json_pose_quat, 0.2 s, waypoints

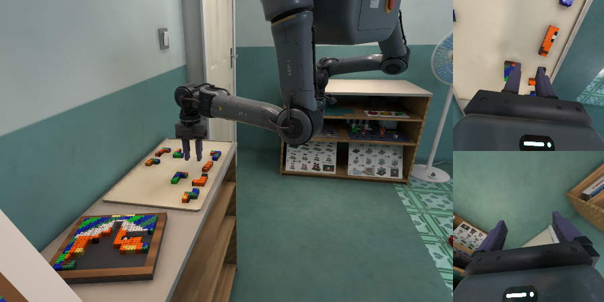R 267 -379 29, 0 0 -100, 0 100 0, 94. L 316 323 75, 0 0 -100, -81 -58 0, 31. Base. Camera -404 839 481, 67 -62 -40, -69 -72 -2
{"right": {"position": [0.267, -0.379, 0.029], "rotation": [0.000, 0.000, 1.000, -0.001], "gripper": 0.094}, "left": {"position": [0.316, 0.323, 0.075], "rotation": [0.001, -0.889, 0.457, 0.001], "gripper": 0.031}, "base": [0.000, 0.000, 0.000]}

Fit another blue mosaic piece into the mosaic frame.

{"right": {"position": [0.266, -0.379, 0.029], "rotation": [0.000, 0.000, 1.000, 0.000]}, "left": {"position": [0.335, 0.265, 0.074], "rotation": [0.002, -0.882, 0.471, -0.001]}}
